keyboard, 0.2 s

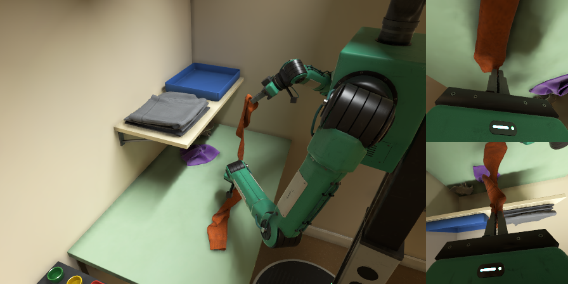R 185 515 1079, -65 71 27, -38 0 -93, 4. L 130 917 976, 10 87 48, -84 -19 50, 3. Base. Camera 953, 1 56 83, 100 -2 0

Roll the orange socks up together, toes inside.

L> a4 r18 s12 k2 l1 z2
